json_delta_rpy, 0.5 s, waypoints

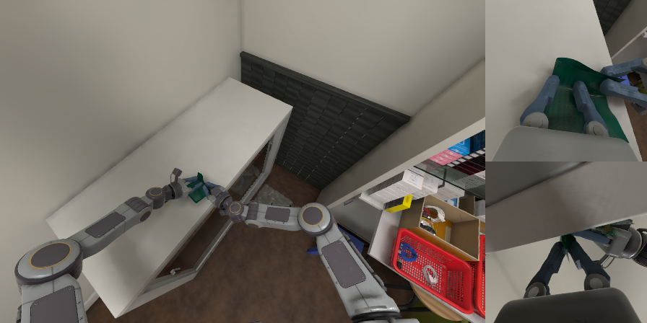R 487 117 955, 72 65 -26, -67 74 3, 2. L 520 167 936, 50 -68 -53, -80 -60 0, 22. Base. Head -6 60. Camera 226 -7 1602, 49 -5 -87, -10 -99 0

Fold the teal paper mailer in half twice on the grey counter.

{"right": {"position": {"x": -0.8, "y": 3.4, "z": 0.0}, "rotation": {"roll": -3.0, "pitch": -2.5, "yaw": 0.1}, "grip": 0.07}, "left": {"position": {"x": -24.5, "y": 31.6, "z": 17.3}, "rotation": {"roll": -0.2, "pitch": -0.2, "yaw": 5.2}, "grip": 0.15}, "base": {"forward": 0.1, "left": 0.2, "turn_left": 0.0}, "head": {"pan": -0.1, "tilt": 0.0}}
